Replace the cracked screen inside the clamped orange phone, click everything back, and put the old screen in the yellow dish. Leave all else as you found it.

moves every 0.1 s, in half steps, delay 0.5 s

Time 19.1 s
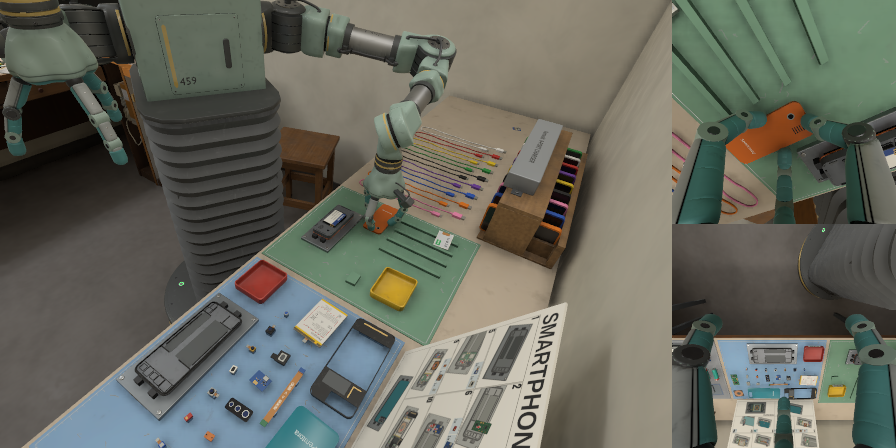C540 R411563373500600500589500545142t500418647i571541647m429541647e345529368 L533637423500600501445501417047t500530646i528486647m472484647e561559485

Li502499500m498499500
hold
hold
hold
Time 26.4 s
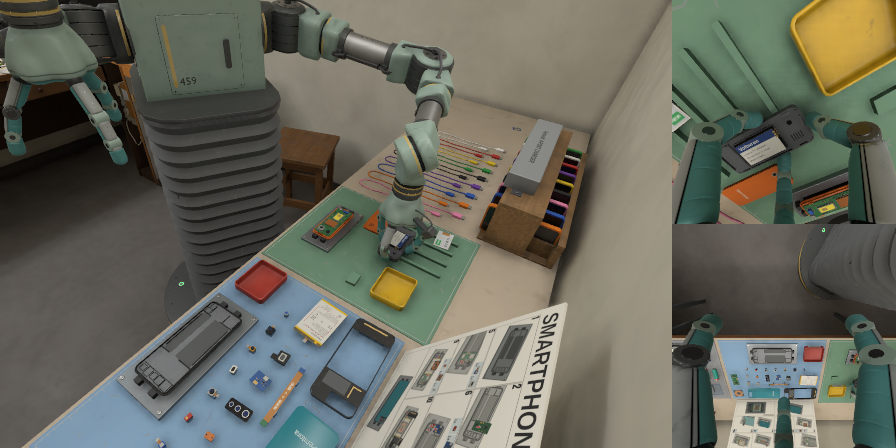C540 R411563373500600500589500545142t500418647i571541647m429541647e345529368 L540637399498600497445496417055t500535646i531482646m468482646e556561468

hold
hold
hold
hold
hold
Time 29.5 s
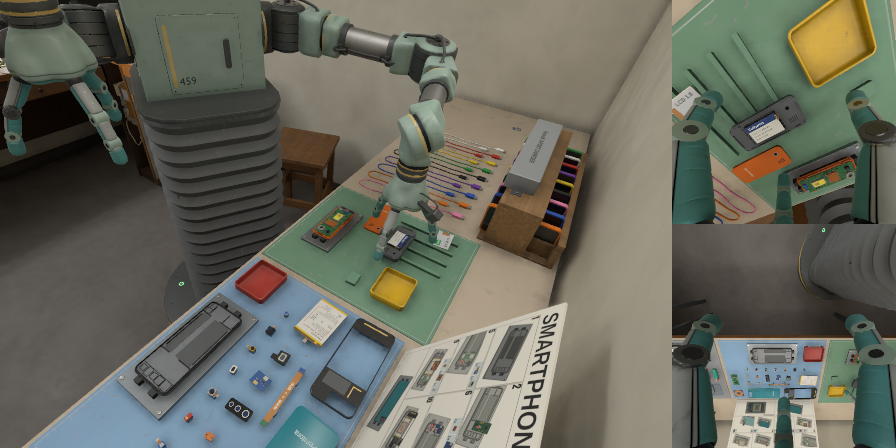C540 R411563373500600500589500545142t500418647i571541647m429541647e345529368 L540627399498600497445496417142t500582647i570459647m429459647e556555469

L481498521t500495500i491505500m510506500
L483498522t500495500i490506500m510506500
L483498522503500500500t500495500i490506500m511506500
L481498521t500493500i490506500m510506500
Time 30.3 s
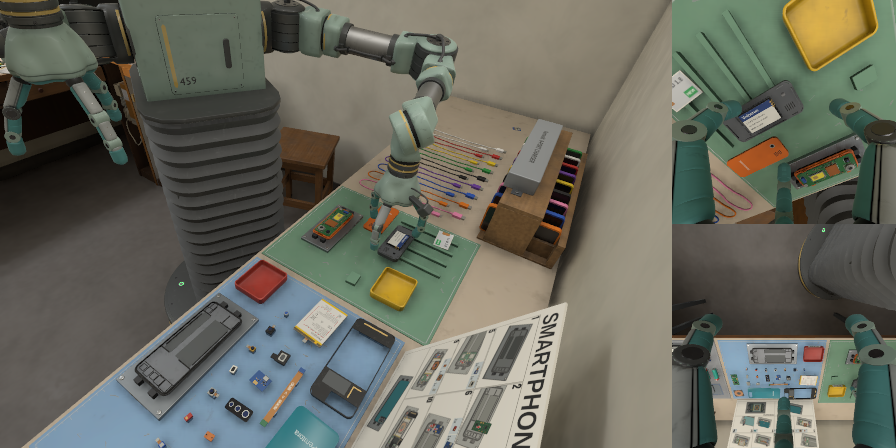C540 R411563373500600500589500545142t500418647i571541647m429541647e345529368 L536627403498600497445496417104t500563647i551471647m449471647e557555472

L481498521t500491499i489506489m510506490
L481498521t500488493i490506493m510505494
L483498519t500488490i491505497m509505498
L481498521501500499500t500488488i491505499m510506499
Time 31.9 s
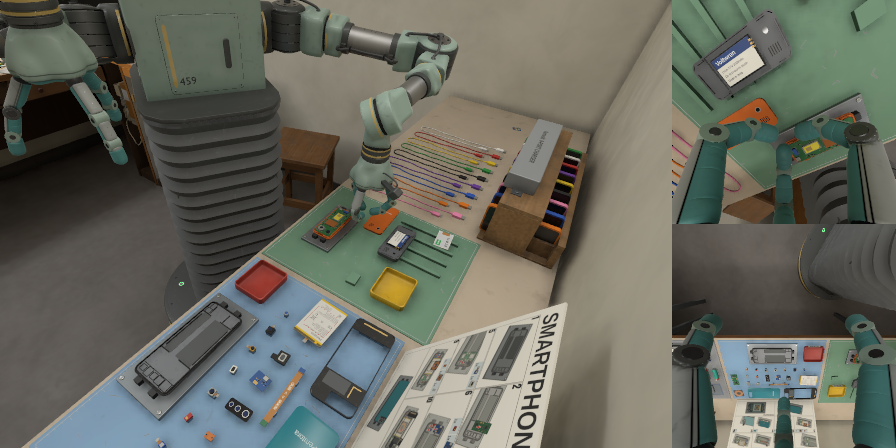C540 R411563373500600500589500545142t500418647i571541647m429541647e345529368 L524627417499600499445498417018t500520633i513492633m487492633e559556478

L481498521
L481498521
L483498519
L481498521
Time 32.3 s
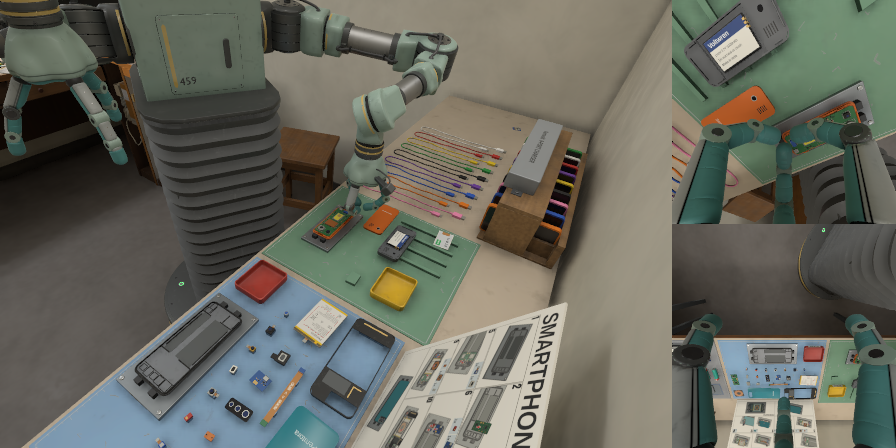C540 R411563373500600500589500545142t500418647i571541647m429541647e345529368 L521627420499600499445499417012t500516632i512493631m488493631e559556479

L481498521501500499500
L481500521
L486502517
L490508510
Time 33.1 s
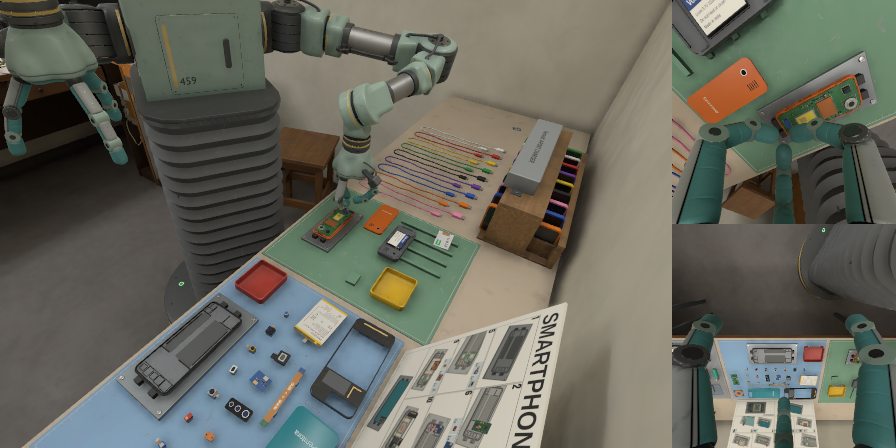C540 R411563373500600500589500545142t500418647i571541647m429541647e345529368 L515628427500600500445500417015t500515633i513492632m487492632e560557480

hold
hold
L500510500500498500500
L500520500
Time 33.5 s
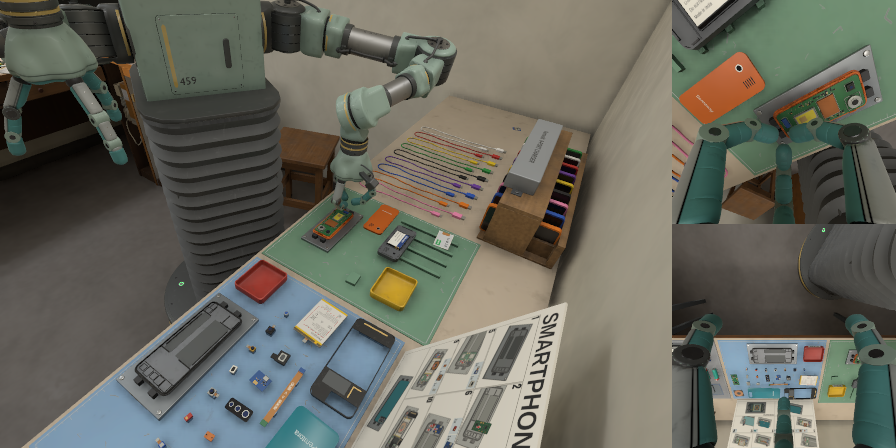C540 R411563373500600500589500545142t500418647i571541647m429541647e345529368 L514630428500600500445500417015t500515633i513492632m487492632e560558480

L499526501500498500500
L499522501
hold
L500504503
hold
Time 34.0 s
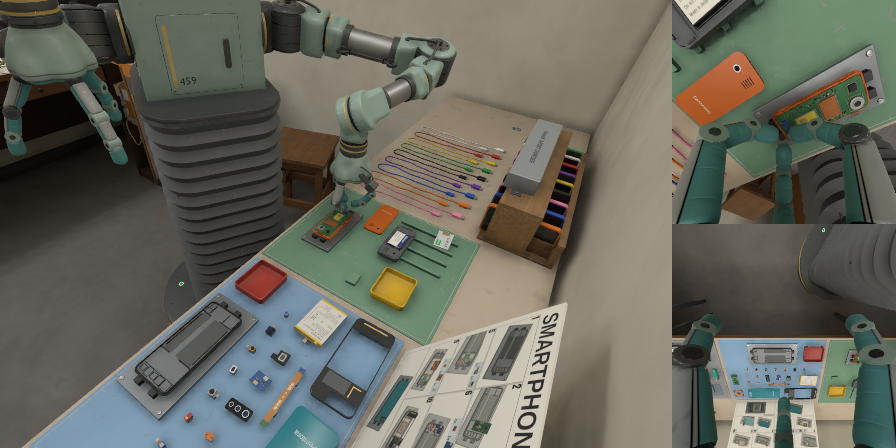C540 R411563373500600500589500545142t500418647i571541647m429541647e345529368 L514631428500600500445500416015t500515633i513492632m487492632e559559480

Lt500496500i497502501m503502501
Lt500495500
Lt500495500i496503500m504503500
Lt500495500i495503500m504503500
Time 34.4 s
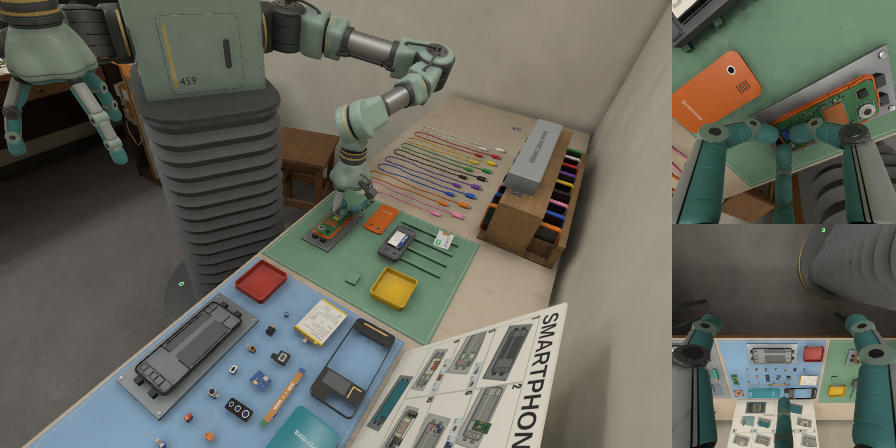C540 R411563373500600500589500545142t500418647i571541647m429541647e345529368 L514636427500600500446500416015t500515633i513492632m487492632e559562480

Lt500500499i495503500m505503500
Lt500497498i496503497m504502497
Lt500490492i487507488m512507489
Lt500484488i480511480m519510481
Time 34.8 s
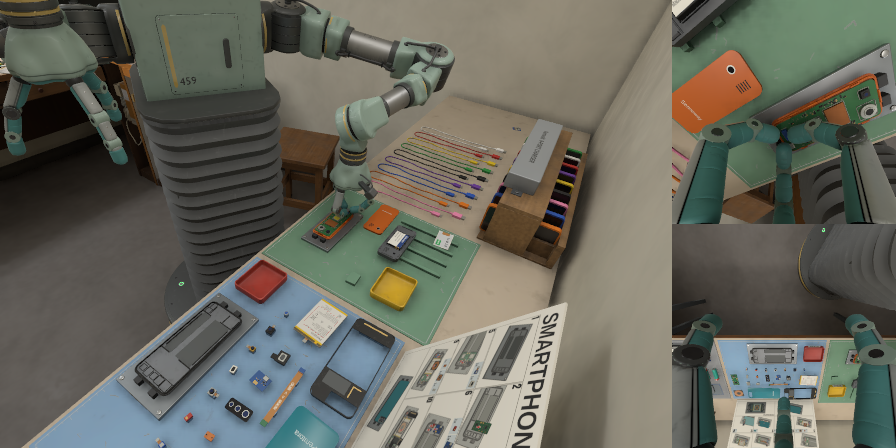C540 R411563373500600500589500545142t500418647i571541647m429541647e345529368 L514636428500600500446500416010t500512633i511493633m489493633e559562480

Lt500482486i478512477m522512478
hold
Lt500483486
hold
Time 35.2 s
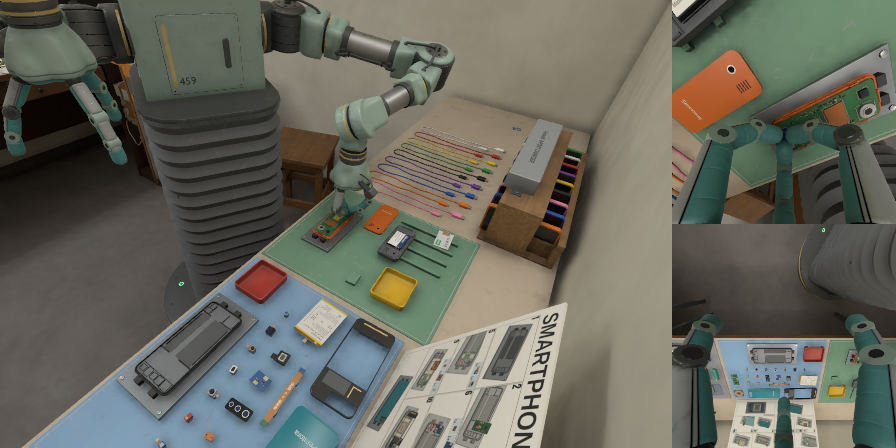C540 R410563373500600500589500545142t500418647i571541647m429541647e345529368 L514635428500600500446500416006t500511633i510495634m490495634e559562480

hold
L500492503
L500486503
L500484503
L499484501
hold
L499490499
L500492500
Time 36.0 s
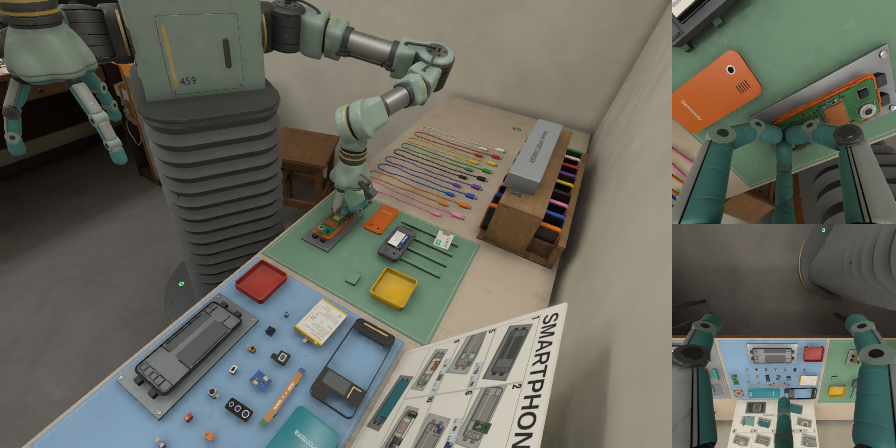C540 R411563373500600500589500545142t500418647i571541647m429541647e345529368 L514636428500600500446500416006t500511633i510495634m490495633e559562480

L500492500
hold
hold
hold
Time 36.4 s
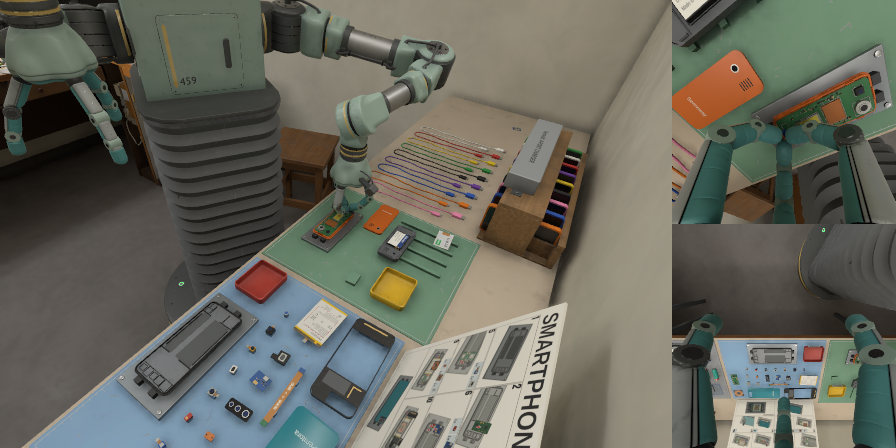C540 R411563373500600500589500545142t500418647i571541647m429541647e345529368 L514633428500600500446500416006t500511633i510495634m490495633e559561480

L508498514t500485488i479512478m520511480
L522498529t500488491i483510483m517509485
L543500550t500490493i486508486m514508488
L558500566500502500500t500492495i487507488m512506490
L568502579500504500500t500493496i489506490m510506491
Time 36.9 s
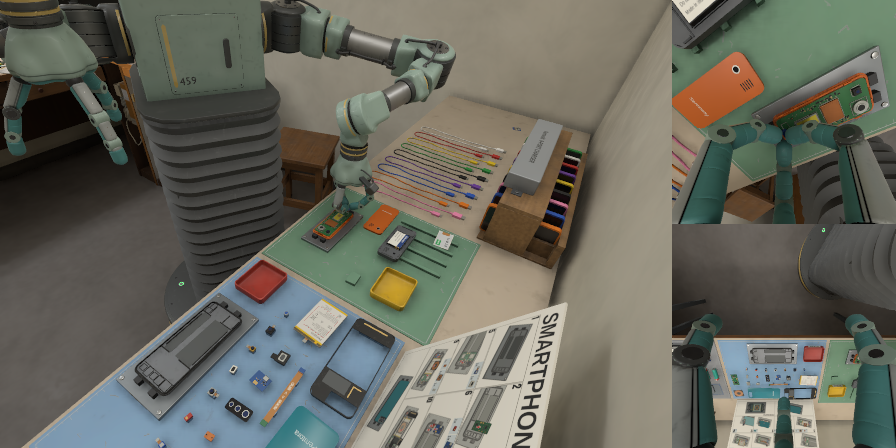C540 R411563373500600500589500545142t500418647i571541647m429541647e345529368 L514633427500600500446500416006t500511633i510495634m490495633e559560480

L571506582t500494496i490506491m509505492
L558520566i491505492m508504493
L539534546500502500500t500494496i492504493m508503494
L518540522t500495496m507503495
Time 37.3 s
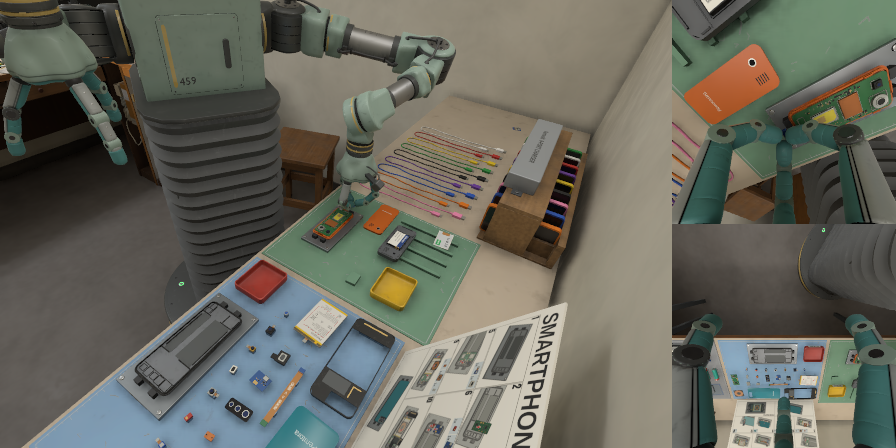C540 R411563373500600500589500545142t500418647i571541647m429541647e345529368 L519633433500600500446500416006t500511633i510495634m490495633e561560486

L506534509i493504494
L500520503
Lt500496498i495503496m505502497
Lt500499499i498501499m502501499
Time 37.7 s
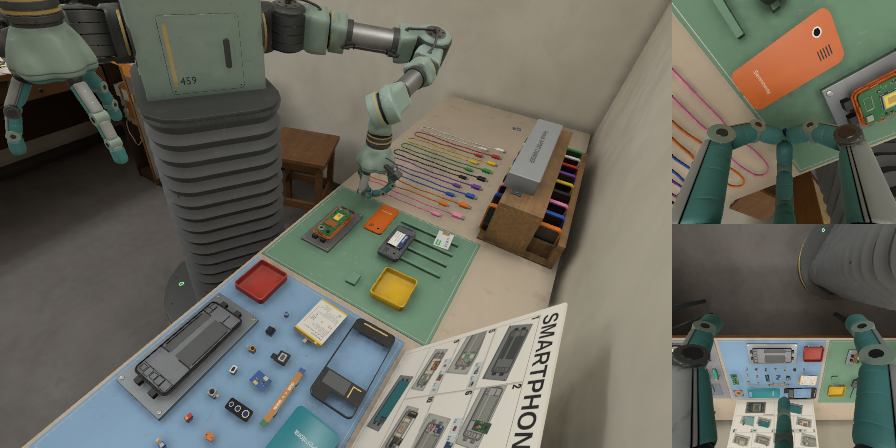C540 R411563373500600500589500545142t500418647i571541647m429541647e345529368 L530635446499600500444499417006t500511634i510495633m490495633e562558505

L499498501t500501500i501500500m499500500
Lt500502500i502499500m498499500
Lt500504500i503498500m497498500
Lt500504500i503498500m497498500
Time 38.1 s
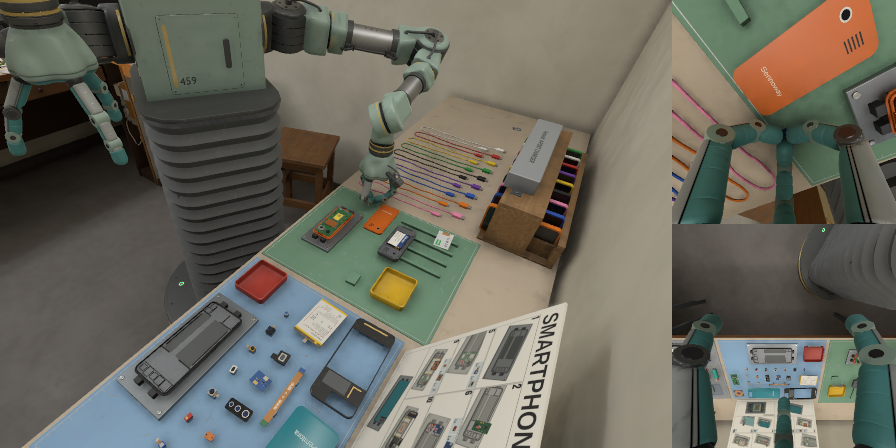C540 R411563373500600500589500545142t500418647i571541647m429541647e345529368 L532641447499600500444500417006t500511634i510495633m490495633e562560508

Lt500502499
Lm499499500
Li501499500
hold
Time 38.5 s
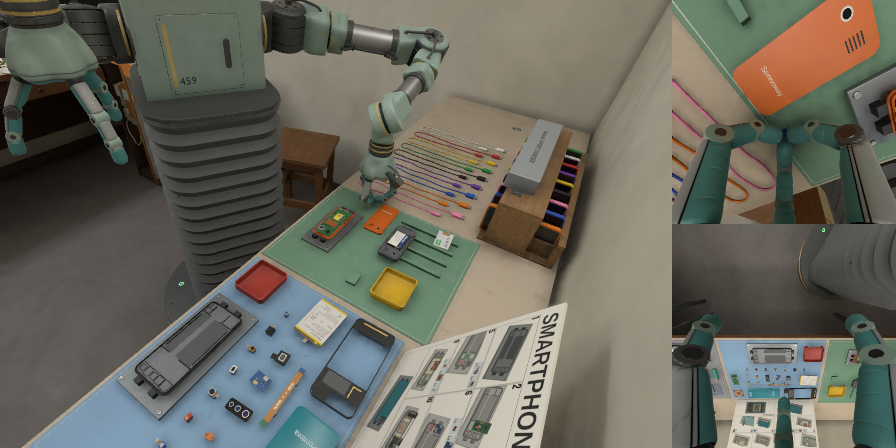C540 R411563373500600500589500545142t500418647i571541647m429541647e345529368 L532641447499600500444500417009t500513634i511494633m489495633e562560508

hold
L499490501
L497480500
L497464497
L490454490500502500500t500499500i499500500m501500500
L471458464500512500500e504482449
L449470435500526500500
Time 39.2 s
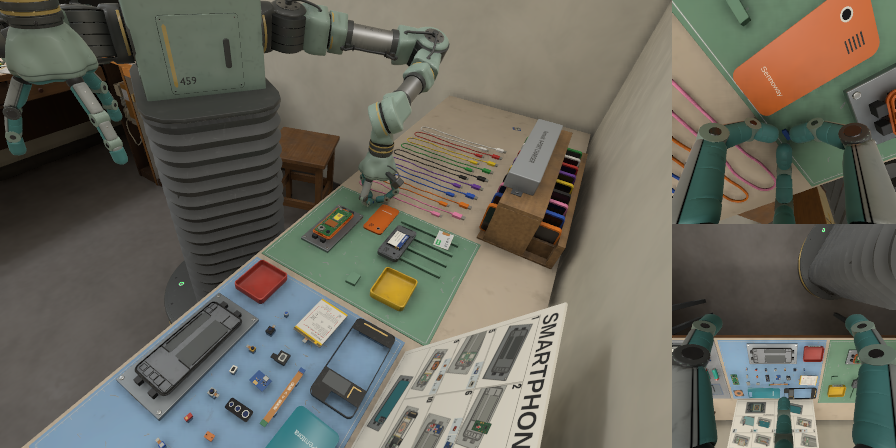C540 R411563373500600500589500545142t500418647i571541647m429541647e345529368 L532641447500600500444500417015t500516633i514492633m487493633e562560508

L432482412501534499500
L424488404501538499500
L420490400500538500500
L421490401500538500500
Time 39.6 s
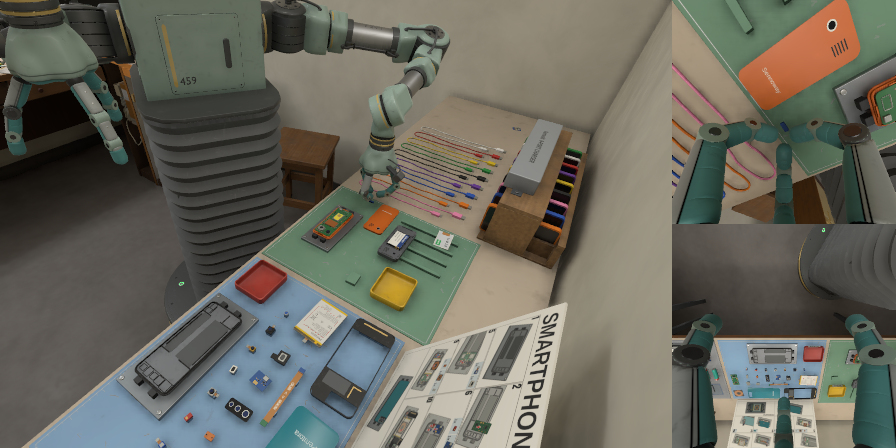C540 R411563373500600500589500545142t500418647i571541647m429541647e345529368 L531635446499600500443499418014t500515633i513492633m487493633e562558508

L423490402497538500500
L428492408497536500500
L441494427499528501500
L457494447500520500500
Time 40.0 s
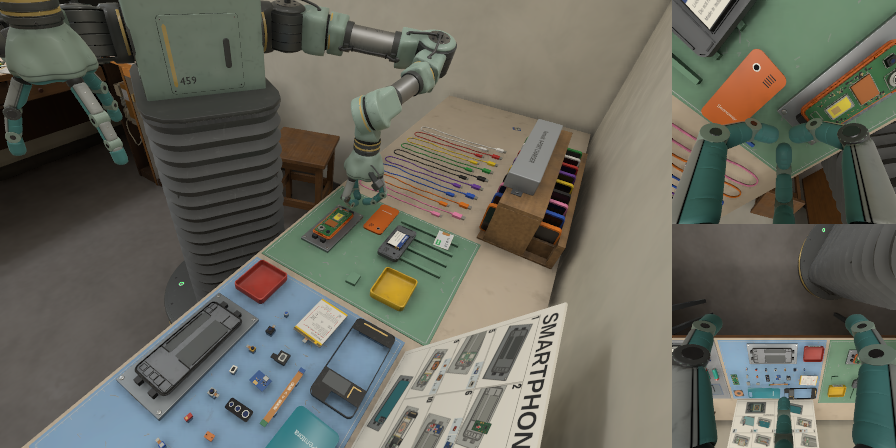C540 R411563373500600500589500545142t500418647i571541647m429541647e345529368 L520632431500600500428500431013t500515633i513492633m488493633e561557489

L476496473
L490496490
hold
hold
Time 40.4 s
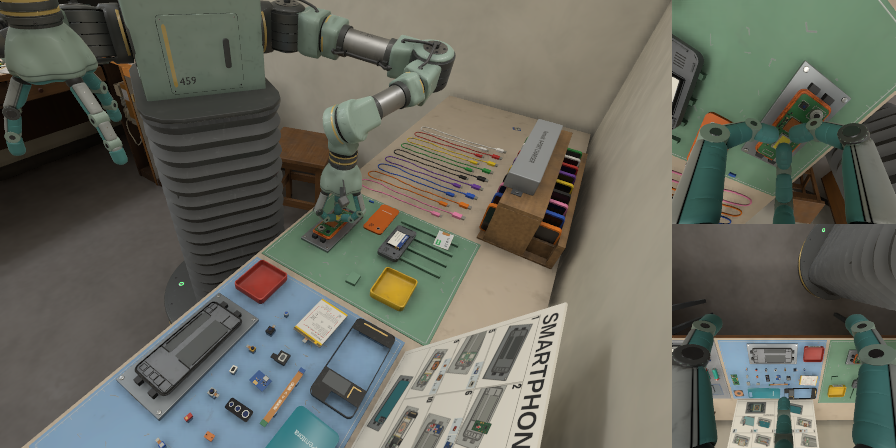C540 R411563373500600500589500545142t500418647i571541647m429541647e345529368 L507631414500600500414500449013t500515633i513492633m488493633e555557466

hold
L501510501
L500522500
L501528501500502500500
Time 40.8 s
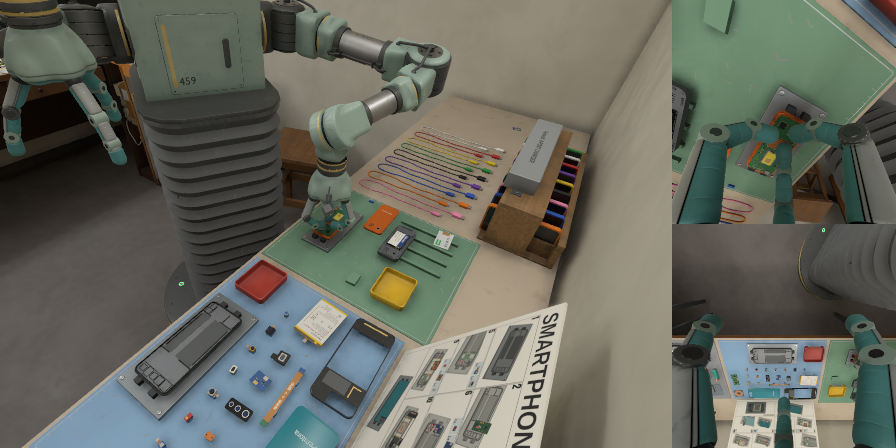C540 R410563373500600500589500545142t500418647i571541647m429541647e345529368 L502631408500600500411500455013t500515633i513492633m488493633e551557457

L500522503
L500512503
hold
hold
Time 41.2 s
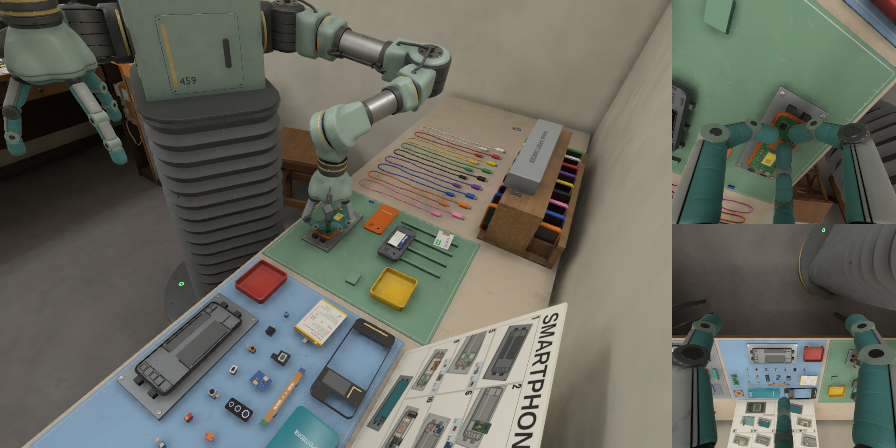C540 R410563373500600500589500545142t500418647i571541647m429541647e345529368 L503632408500600500411500454013t500515633i513492633m488493633e551557457

hold
Lt500495500i496503500m504503500
hold
Lt500495500i496503500m504503500
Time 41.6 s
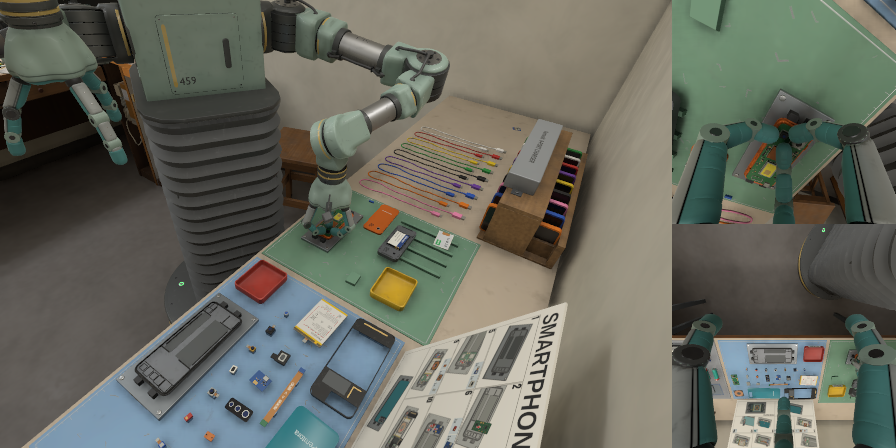C540 R411563373500600500589500545142t500418647i571541647m429541647e345529368 L503636408500600500411500455013t500515633i513492633m488493633e551560457

Lt500495500i495503500m505502500
Lt500500499i495502500m501500500
Lt500497497i496502497m505503496
Lt500490492i488507488m513508488
Lt500487490i484509484m517510484
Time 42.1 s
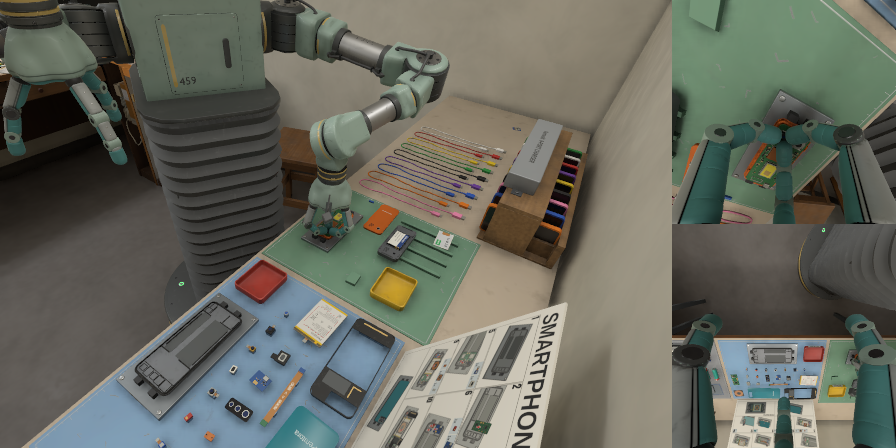C540 R410563373500600500589500545142t500418647i571541647m429541647e345529368 L503636408500600500411500455006t500511633i510495633m491495633e551560457

Lt500486490i483510484m518510484
Lt500487491i484509485m517510485
hold
hold
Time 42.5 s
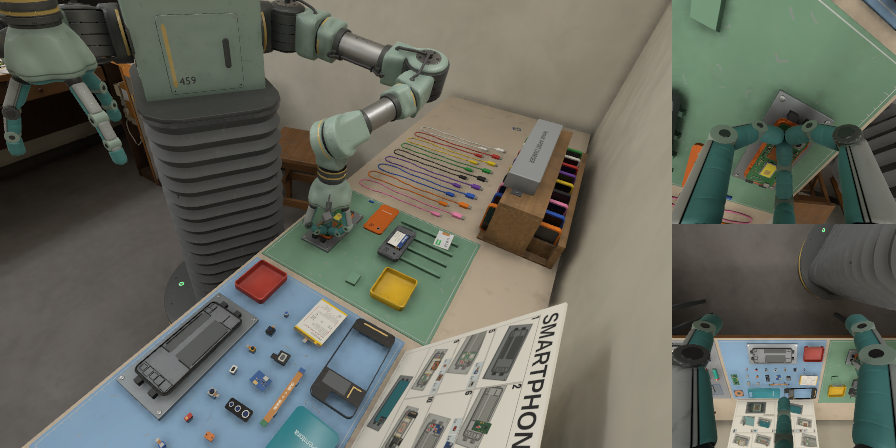C540 R410563373500600500589500545142t500418647i571541647m429541647e345529368 L503636408500600500411500455004t500510633i508496634m491495634e551560457

L500492503
L500486503
L500484503t500487490i483510483m518510483
L500486503t500487491i484510484m517510484
L499490501
L499490501
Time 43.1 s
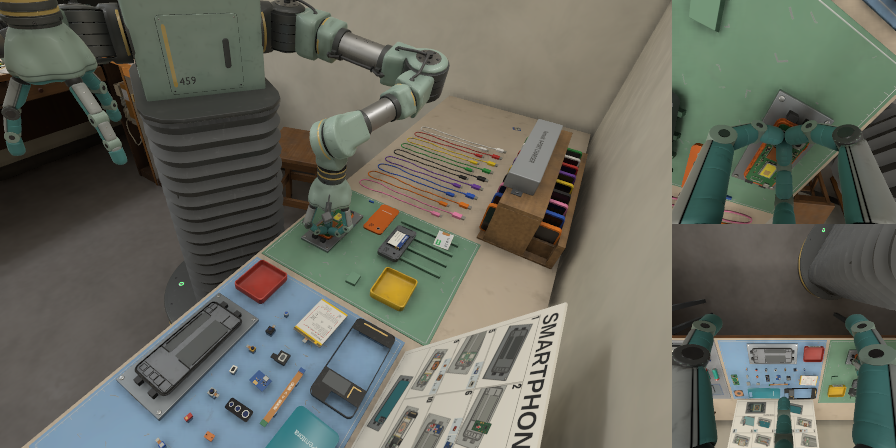C540 R410563373500600500589500545142t500418647i571541647m429541647e345529368 L503636408500600500411500455004t500510633i508495633m491495634e551560457

L499492501
L500492503
hold
hold
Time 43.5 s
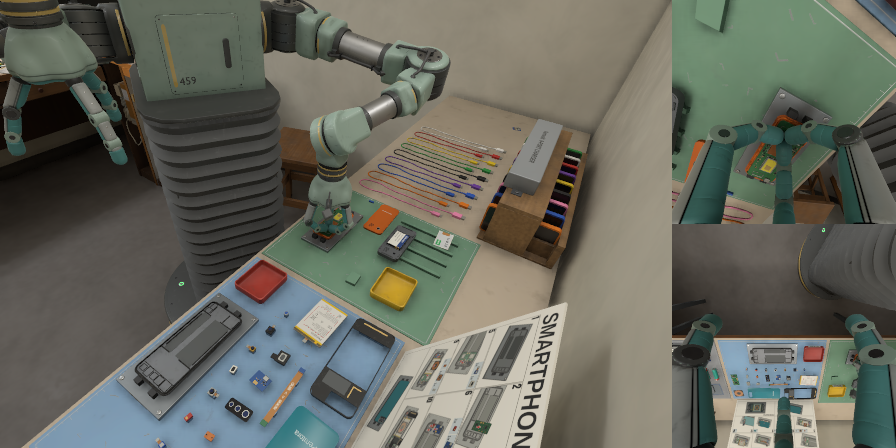C540 R411563373500600500589500545142t500418647i571541647m429541647e345529368 L503634408500600500411500455004t500510633i508495633m491495634e551559457

hold
L489498486t500489492i485509486m516509486
L477500464t500491494i488507489m513508489
L459502437t500493495i490506490m511506491
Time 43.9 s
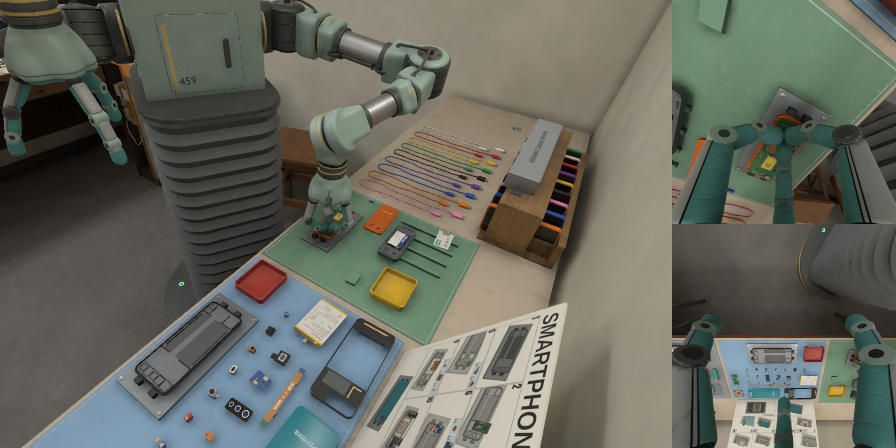C540 R410563373500600500589500545142t500418647i571541647m429541647e345529368 L503633408500600500411500455004t500510633i508495633m491495634e551558457

L448506420t500494496i491505492m509506492
L448518423t500495497i492505493m508505493
L457532438t500496497i493504494m508504494
L475538466m507504494
L490536487t500496498i494504495m507504495
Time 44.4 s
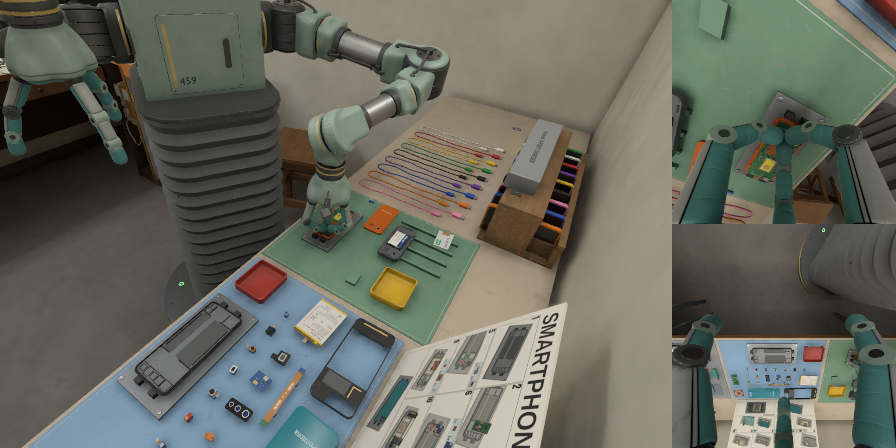C540 R411563373500600500589500545142t500418647i571541647m429541647e345529368 L501633406500600500411500455004t500510633i508495634m491495634e549558455

L500522500m506504495
Lt500497498i496503496m505503496
Lt500499499i498501499m502501499
Lt500501500i501499500m499499500
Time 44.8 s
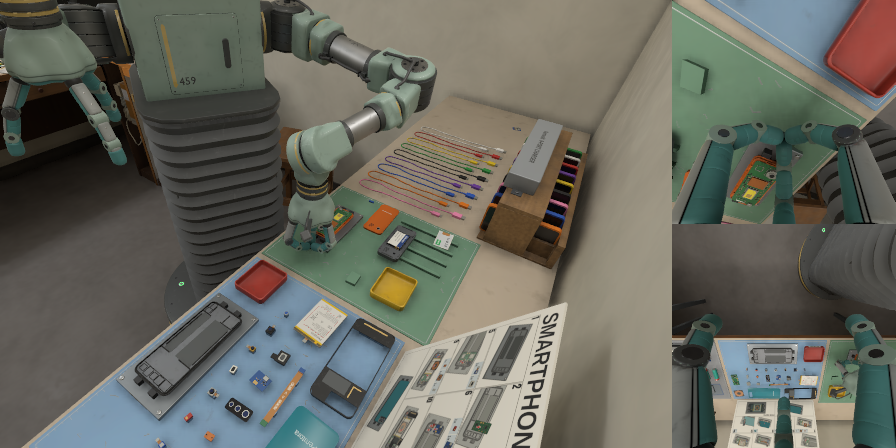C540 R410563373500600500589500545142t500418647i571541647m429541647e345529368 L493636393500600501411500455004t500510633i508495633m491495634e540561442

L500498503t500502500i502499500m498499500
Lt500504500i503498500m497498500
Li504498500m496498500
Lt500502499m498498499
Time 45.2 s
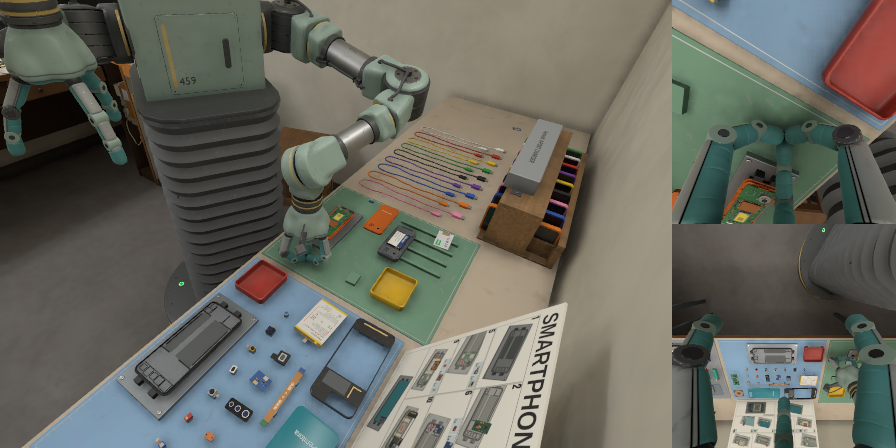C540 R410563373500600500589500545142t500418647i571541647m429541647e345529368 L491641391500600500411500455004t500510634i508495633m491495634e538564441

Lm499499499
hold
hold
L500490503
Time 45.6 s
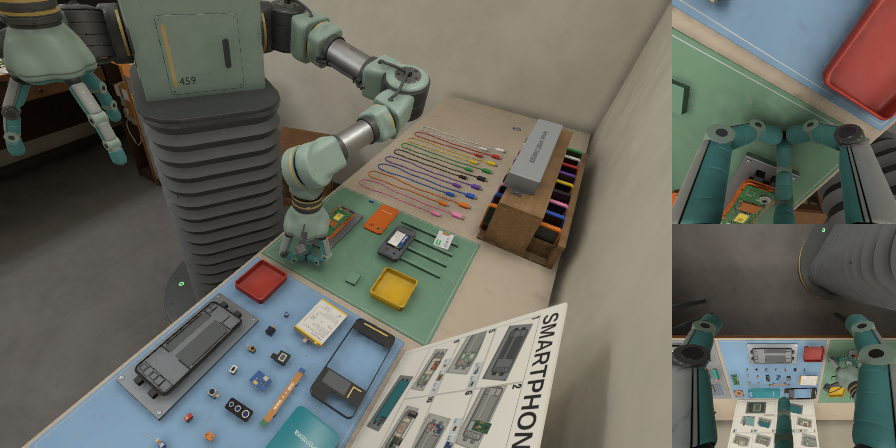C540 R410563373500600500589500545142t500418647i571541647m429541647e345529368 L491641391500600500411500455008t500512633i510494633m489494634e538564441

L500482503
L500468503
L503460509500498500500t500503500i503498500m497499500
L511458531500490500500
L520464558500478500500t500503500m498499500
L530474583500470500500
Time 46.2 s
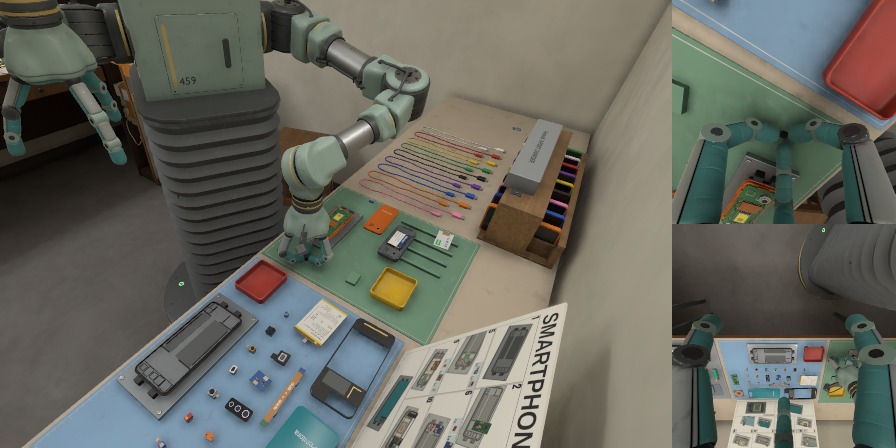C540 R410563373500600500589500545142t500418647i571541647m429541647e345529368 L491641391500600500411500455013t500514633i513493633m487493633e538564441

L534480593499466501500
L530486583500470500500
L521490565500476500500
L511494537
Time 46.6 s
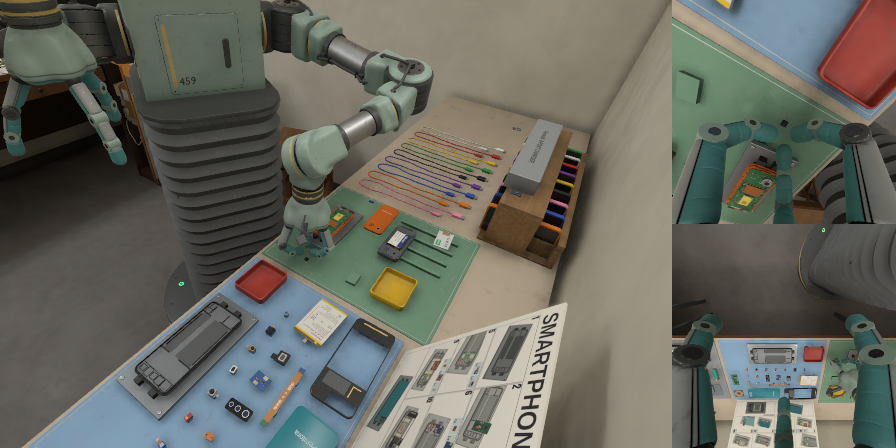C540 R410563373500600500589500545142t500418647i571541647m429541647e345529368 L492635392500600500411500454017t500516633i515492633m486492633e540560442

hold
hold
hold
L500498503
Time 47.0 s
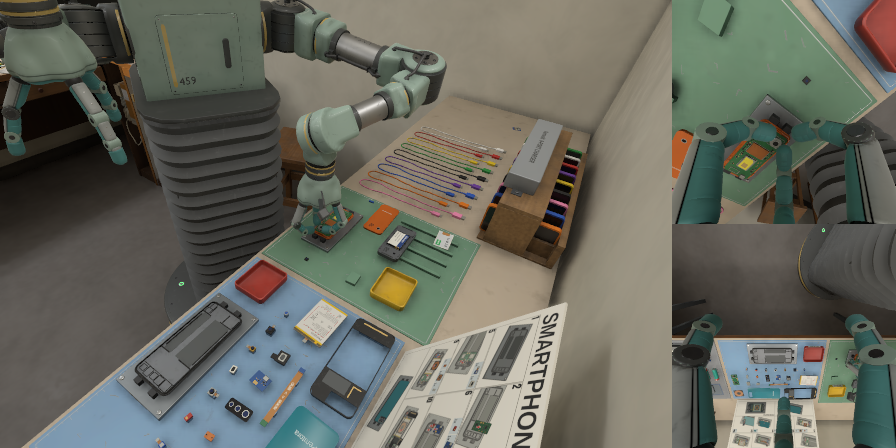C540 R410563373500600500589500545142t500418647i571541647m429541647e345529368 L497631407500600499422499438020t500518633i516491633m485491633e549559454

hold
L500498503
hold
L500498503
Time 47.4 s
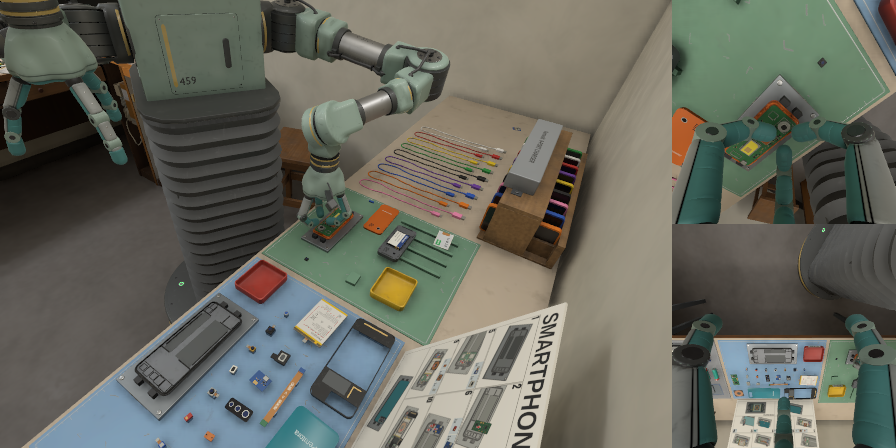C540 R410563373500600500589500545142t500418647i571541647m429541647e345529368 L499631411500600499425500434020t500518633i516491633m485491633e551559457

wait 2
L500512503
L500522503
L500528503
L499522501
L500512500
hold
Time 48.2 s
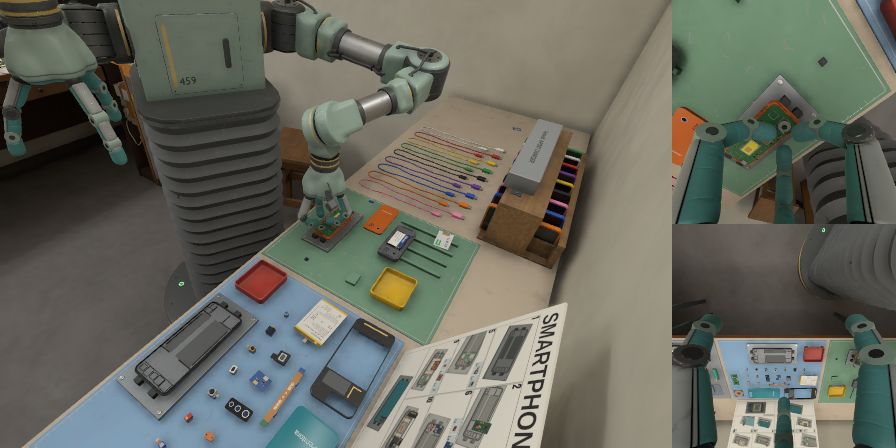C540 R410563373500600500589500545142t500418647i571541647m429541647e345529368 L499631411500600500425500434020t500518633i516491633m485491633e551559457

hold
hold
Lt500494500i495503500m505502500
hold
